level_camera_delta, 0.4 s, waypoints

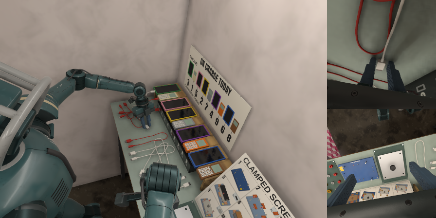R 32 598 222, 0 100 0, -33 0 94, 110. L -19 851 803, 21 94 -26, 78 0 62, 23. Base. Camera 866, 6 67 74, 100 -9 0

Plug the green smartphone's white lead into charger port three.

R500500500 L500498500500500501484 B500500500
